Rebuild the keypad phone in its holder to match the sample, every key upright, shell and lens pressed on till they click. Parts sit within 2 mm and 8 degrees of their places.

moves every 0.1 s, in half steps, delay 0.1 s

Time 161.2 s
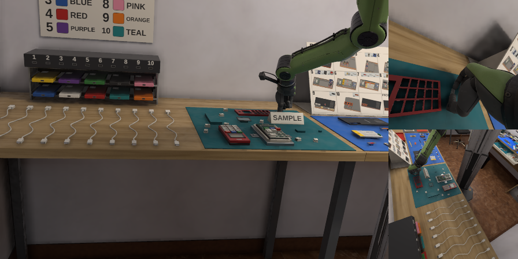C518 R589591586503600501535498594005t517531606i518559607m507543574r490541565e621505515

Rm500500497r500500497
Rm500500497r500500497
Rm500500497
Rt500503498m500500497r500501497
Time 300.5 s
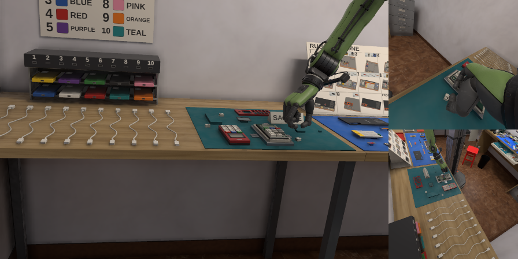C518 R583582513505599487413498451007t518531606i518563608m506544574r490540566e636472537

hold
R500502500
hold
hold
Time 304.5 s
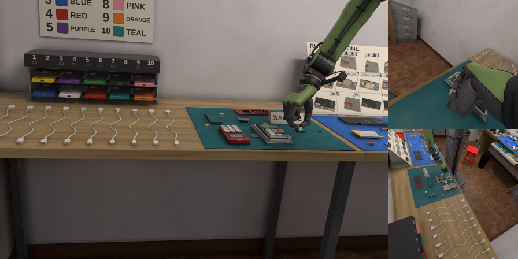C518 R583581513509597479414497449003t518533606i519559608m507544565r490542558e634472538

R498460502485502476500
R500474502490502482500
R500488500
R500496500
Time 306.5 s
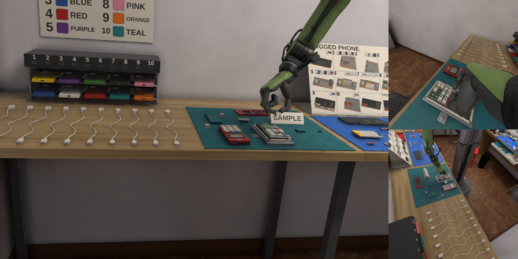C518 R566573518514592464403506478003t518533606i519559608m507545564r490542558e614463533

R502500502 B564497446
B560497450
Rt501503499 B555497454
B547498460
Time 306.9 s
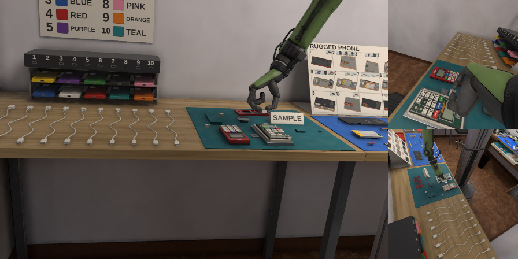C518 R557573523508592462400506494003t518533606i519559608m507545564r490542558e606463530

B538498468
B529499476
R502498498 B519499485
B508499494
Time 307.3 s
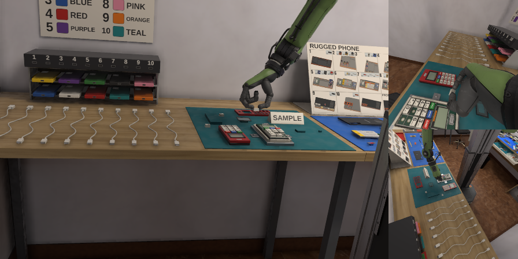C518 R552574527504592462400506503003t518533607i519559608m507545564r490542558e601463529

B502499492
B501499481
B503499464
B505499451
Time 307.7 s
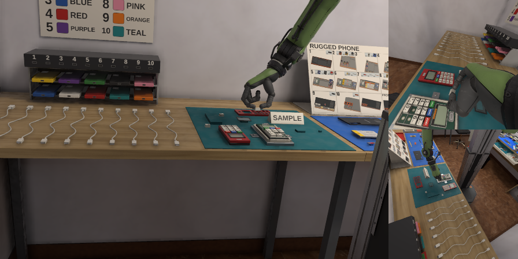C518 R555573528503592461400506507003t518533607i519559608m507545564r490542558e603463528

R500500500 B506499441
R502500500 B507499434
B507499428
B507499426
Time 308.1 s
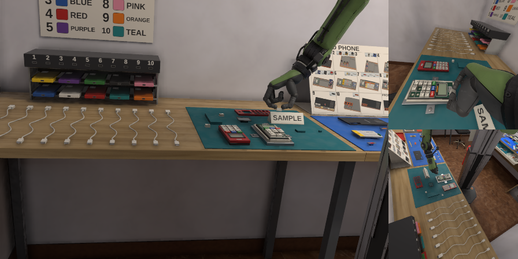C518 R575573533496592462403506525003t518533607i519559608m507545564r490542558e620463524

B507499428
B507499433
R498500500 B506499441
B505499452
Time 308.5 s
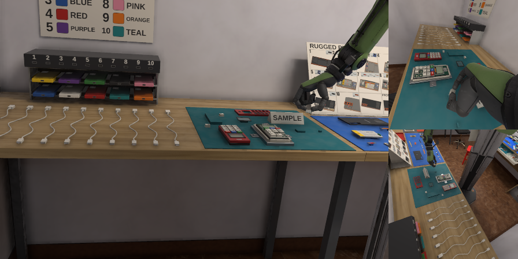C518 R598573533487592463411506545003t518533607i519559608m507545564r490542558e641463515

B503499464
B502499478
R498498500
R496498499
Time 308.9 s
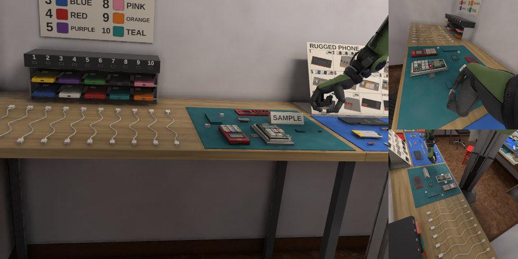C518 R608574531484592465415505553003t518533607i519559608m507545564r490542558e651463508

hold
hold
hold
R481506491497510495500
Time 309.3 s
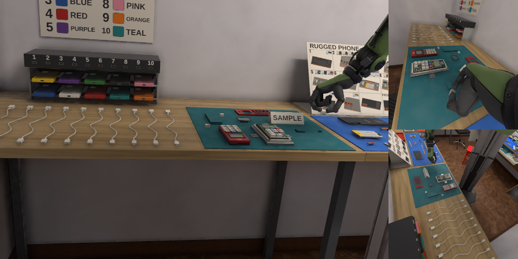C518 R608573531484592465415506553003t518533607i519559608m507545564r490542558e651463508

R461510480496522489500
R449510474496528485500t501505498i500496498
R451508475496532483500
R459506476500534486500
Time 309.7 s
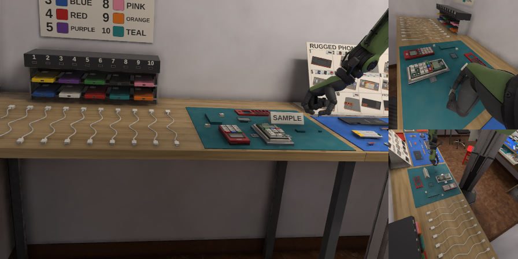C518 R600575527486592464426514565003t518533607i518559608m507545564r490542558e651463508

R467506477502534488500
R473504480501534490500
R476502482501536492500
R480502487503536492500
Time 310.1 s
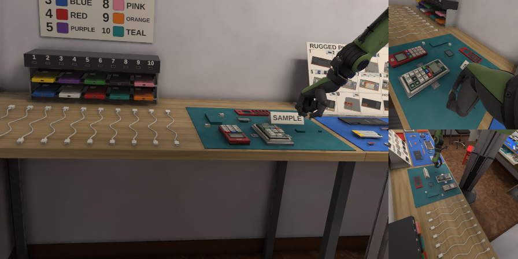C518 R593576523485594468446519582003t519533607i518559608m507545564r490542558e653466505

R483502489503536494500
R486502488501538496500
R486502488500538498500
R486502488500536498500
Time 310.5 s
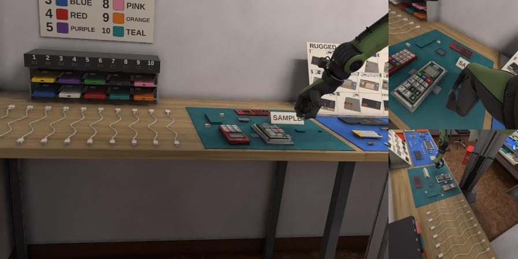C518 R590577520481595474472520594003t519533607i518559608m507545564r490542558e655472498

R485502490500536498500
R488502488498536498500
R488502488498536498500
R485504490498536498500
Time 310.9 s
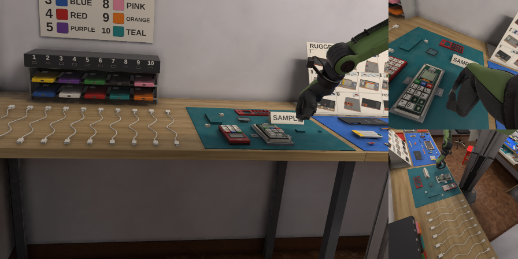C518 R586577517476595479499521598003t519533607i518559608m507545564r490542558e655481489

R485504490496538497500
R484502487496538497500
R484502487496536497500
R482502485494536497500
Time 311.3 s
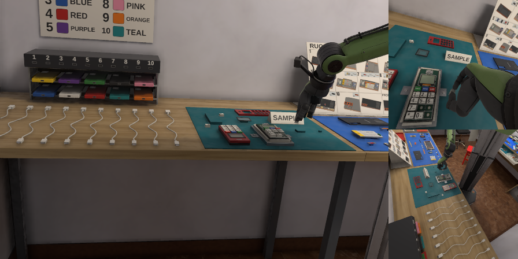C518 R583578515472595484527523594003t519533607i518559608m507545564r490542558e652490480

R482502485494536497500
R484502487494536497500t499505497
R484502487494536497500
R484504485494536497500
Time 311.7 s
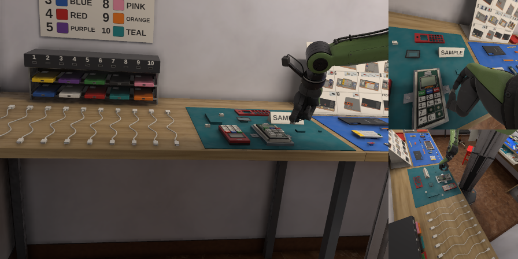C518 R579578512470595488551526582003t519533607i518559608m507545564r490542558e646500473

R484504485492536497500
R482504487493536495500
R479504489493536493500
R479506491493536493500
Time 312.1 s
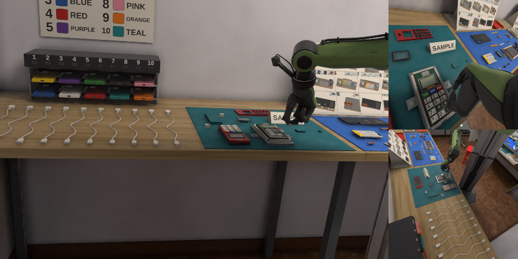C518 R575579509470595492572528564003t518533606i518559608m507545564r490542558e638508469

R479506491493536493500
R481506489491534491500
R480504487492534489500
R480502487492534489500
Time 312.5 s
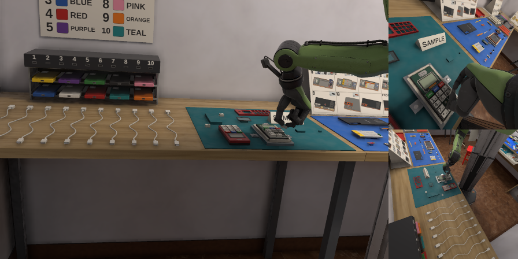C518 R571580507474596493588526541003t518533606i518559608m507545564r490542558e627515467

R479502489492534489500
R481502489494530487500
R483502489494524489500
R489500492495514493500
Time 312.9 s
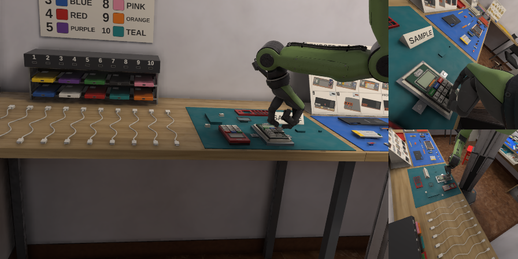C518 R567581504481598494597519517003t518533606i518559608m507545564r490542558e615521467

hold
R500500500
R500500500500500500500
hold
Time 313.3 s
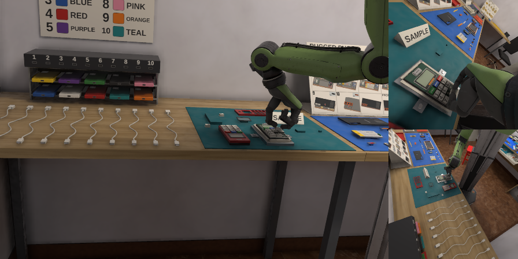C518 R566581504483598493598518513003t518533606i518559608m507545564r490542558e611522467

hold
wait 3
R500502502
hold
hold
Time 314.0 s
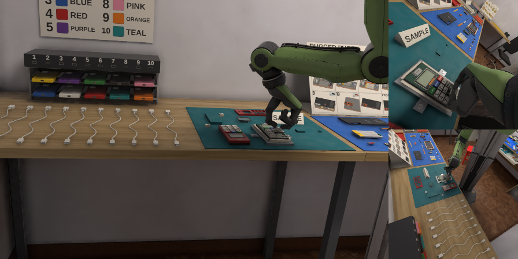C518 R566581504483598493598518513003t518533606i518559608m507545564r490542558e611522467

hold
R502506502500502498500
R501510504498502498500
R499512504496500497500
R498512502496500497500
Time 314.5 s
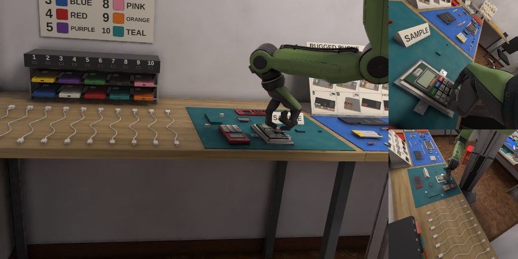C518 R566582505485599492598516512003t518533606i518559608m507545564r490542558e610522468

R498510500
R498506500
R500504500
hold
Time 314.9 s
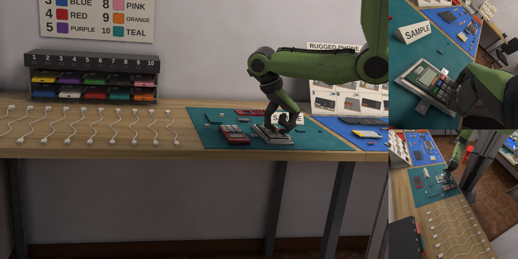C518 R566584505485599491598516512003t518533606i518559608m507545564r490542558e609522468

R502500500
R502500502
R502500502
R502500502
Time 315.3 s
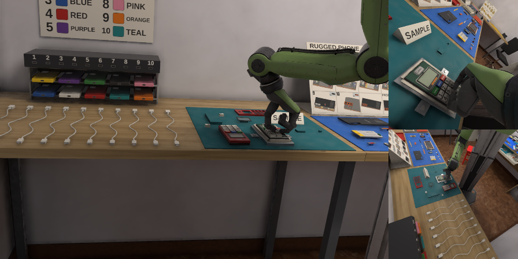C518 R566584505485599491598516512003t518533606i518559608m507545564r490542558e609522468

hold
hold
hold
Rt500502499i500497499
Rt500501500i500499500
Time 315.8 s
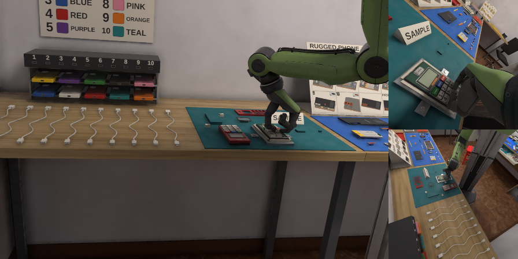C518 R566584505486599491598515512003t518533606i518559608m507545564r490542558e609522468

Rt500498500i500502500
Rt500497500i500503500
Rt500495500i499505500
Rt500497500i499504500
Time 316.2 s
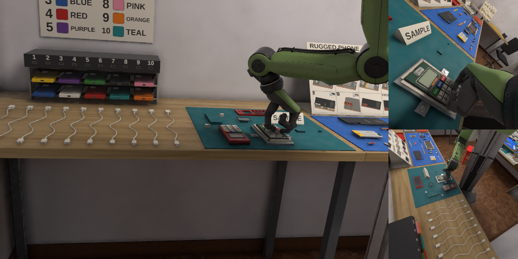C518 R566584505486599491598515512005t518532606i518560608m507545564r490542558e609522468

Ri499504500
Ri500502500
hold
hold
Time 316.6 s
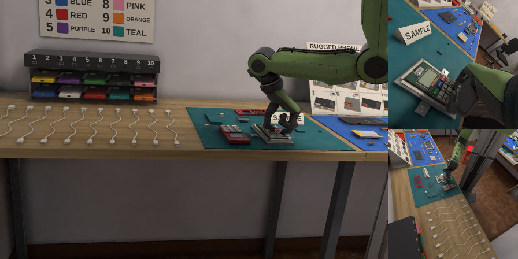C518 R566584505486599491598515512011t518529606i517565608m507545564r490542558e609522468

R498490502502496502500t500501500i500499499m500498508r500497507
R497480508503490507500
R491480519504478511500m500499508r500498507
R485486532502468510500m500501504r500501503
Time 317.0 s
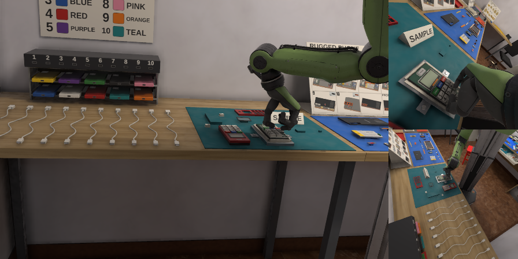C518 R566582506483598492597518518009t518529606i518564608m507543572r490539564e611522468

R480488539503464509500
R475488543503462509500
R475488543501462506500
R477486543501462504500
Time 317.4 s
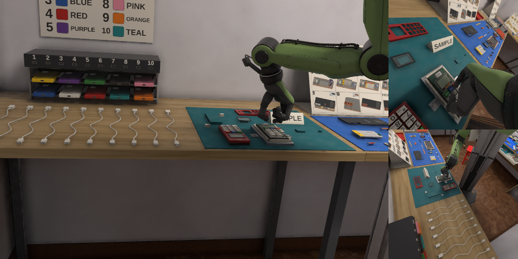C518 R561579516479597487585524547009t518530606i518564607m507544574r490540566e612520474

R477486545504462503500
R475484547504462503500
R475484547504462501500
R475486547504462501500
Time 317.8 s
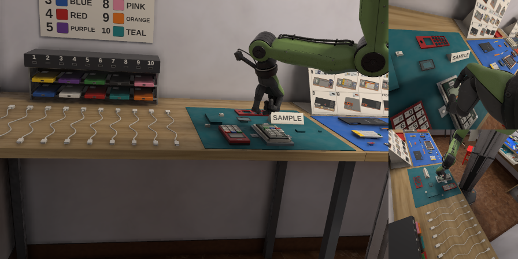C518 R556576524481597484570524567009t518530606i518564607m507544574r490540566e612519479

R475484549506462501500
R473482548506462499500
R473480546508462499500
R471482542508462499500
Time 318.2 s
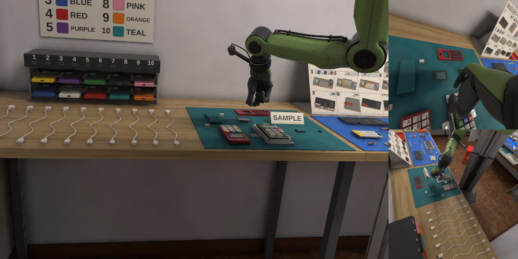C518 R551573535487598483548521585009t518530606i518564607m507544574r490540566e609518485

R471482542509462497500
R471482546509462497500
R469484546509464497500
R467484546509464495500
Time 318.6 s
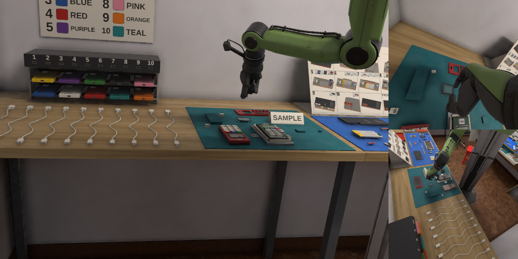C518 R545569545493599486523515596009t518530606i518564607m507544574r490540566e607516490

R467482548511464496500
R466482550513464496500
R468482552513464494500
R468482554513466492500
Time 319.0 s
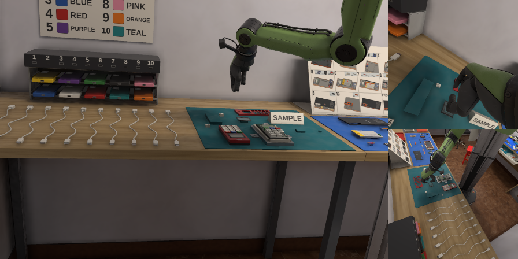C518 R538566556500600493496507600009t518530606i518564607m507544574r490540566e602515495

R471484548511470492500
R478486539511476494500
R489492523507486497500
hold
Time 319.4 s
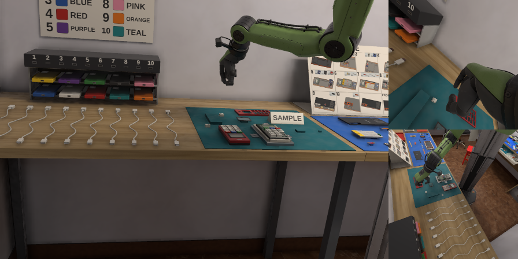C518 R533562566506600502476500597009t518530606i518564607m507544574r490540566e597514499

hold
hold
R500504500
R500516500e502516500
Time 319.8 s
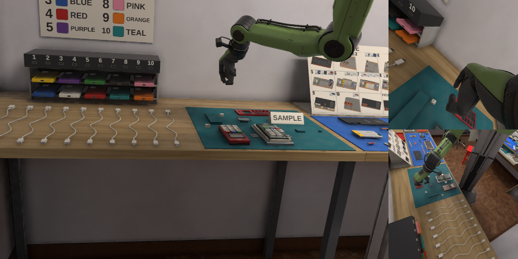C518 R533562566506600502475500597009t518530606i518564607m507544574r490540566e596514499

R500530498e502534500
R500544498e500544498
R498554500e498544498
R498552500e498546498
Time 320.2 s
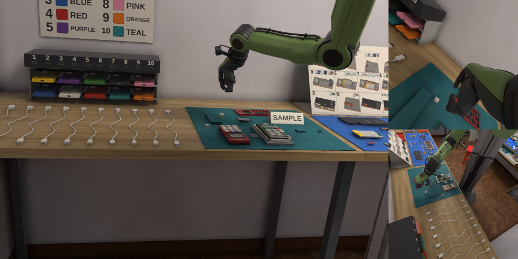C518 R533570566506600502475500597009t518530606i518564607m507544574r490540566e597519499

R498546500e500544500
R500542500e502544500
R500544500e502544500
R500538500e502544500
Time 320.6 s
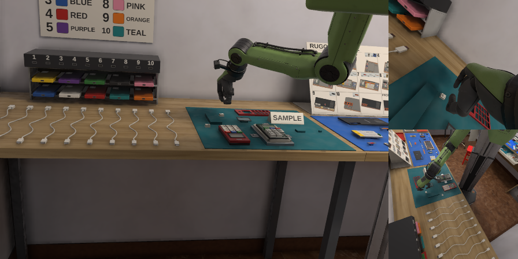C518 R533580566506600502475500597009t518530606i518564607m507544574r490540566e596529499

R498524500e502534502
hold
hold
hold
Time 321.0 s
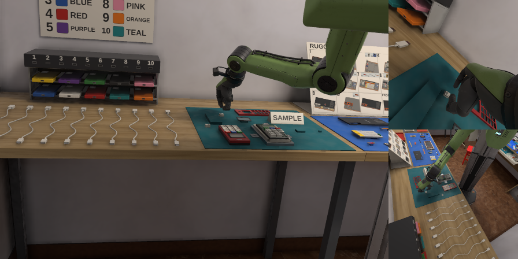C518 R532585566506600502475500597009t518530606i518564607m507544574r490540566e596536500

hold
hold
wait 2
R498516498498500502500
R497530495
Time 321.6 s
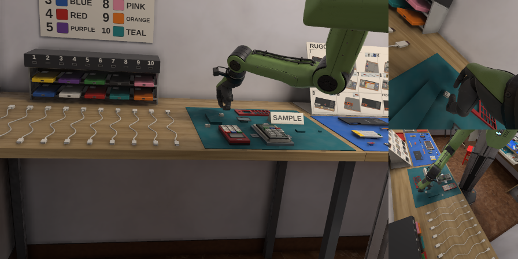C518 R532585566506600502475500597009t518530606i518564607m507544574r490540566e596536500

R496528497498498502500
R498518500
R498508500
hold
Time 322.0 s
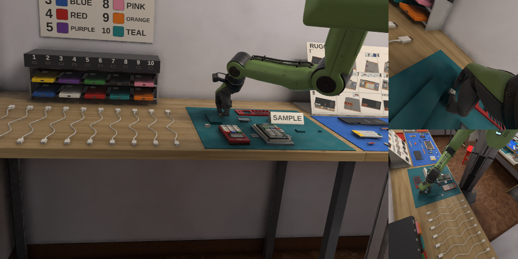C518 R532590566505600500475501597009t518530606i518564607m507544574r490540566e595537498

hold
Rt500504500i501496500
Ri501495500
Rt500504500
Ri500495500
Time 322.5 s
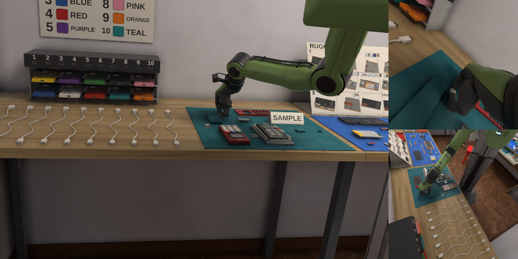C518 R532590566505600500475501597004t518533606i518561608m507544574r490540566e595537498

Rt500502500i500495500
Rt500502500
Rt500502500
Rt500500499i500498499m500500499
Rt500502498i501496498m500500497r500500497
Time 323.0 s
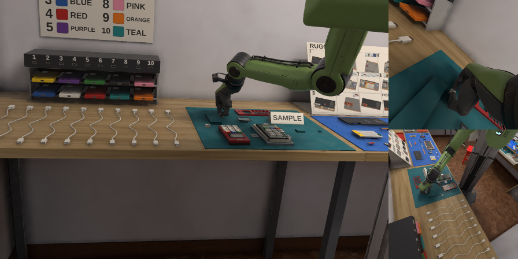C518 R532590566505600500475501597000t518535607i518557608m507544574r490540566e595537498

hold
Rt501504498i501496498m500500497r500500497
Rm500500497r500500497
Rm500500497
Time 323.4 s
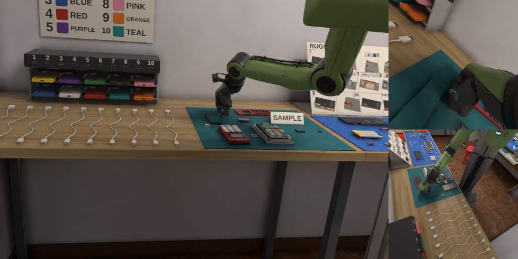C518 R532590566505600500475501597001t518534606i519556608m507544571r490540563e595537498

Rm500500497r500500497
hold
R500498500m500500497r500501497
R500488500502500500500
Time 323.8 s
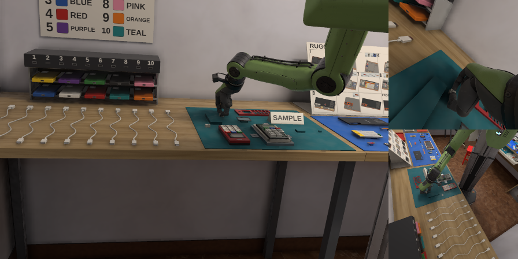C518 R532590566505600500475501597001t518534606i519556608m507544567r490541559e595537498

R502476500504500499500
R514456500504502499500m500501498r500501499
R529444496507508497500
R552458490503518494500
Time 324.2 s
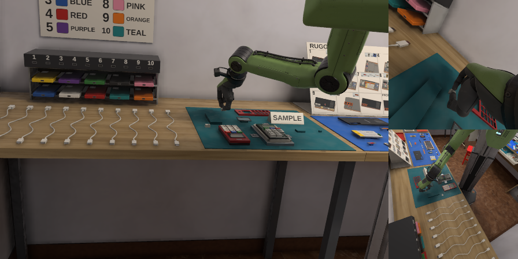C518 R534583566506600503476498597001t518534606i519556608m507544565r490542557e598536499

R571478484497528491500
R579492486497534491500
R577496487499536494500
R576498489499536494500
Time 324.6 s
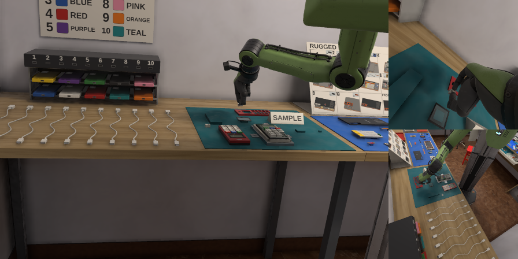C518 R549579563511599501497499600001t518534606i519556608m507545564r490542557e608533501

R576496491501534492500
R574496491503534490500
R574496489503534490500
R575494487505534491500
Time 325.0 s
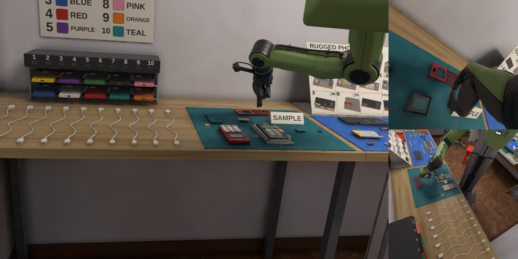C518 R565578560516599499522497597001t518534606i519556608m507545564r490542557e616529502

R575492487507534491500
R571494488509534491500
R568494490510534489500
R566494490510532489500
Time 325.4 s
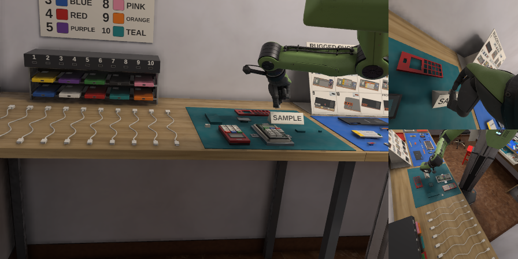C518 R581577557522597501546489588001t518534606i519556608m507545564r490542557e624524503

R566494490512532490500
R569494488514532490500
R571494488514530488500
R562496489512526490500
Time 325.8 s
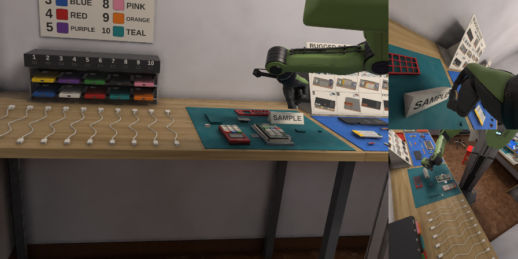C518 R596576555530595504564477573001t518534606i519556608m507545564r490542557e629521503

R548496489511520492500
R527496494507510495500
hold
hold
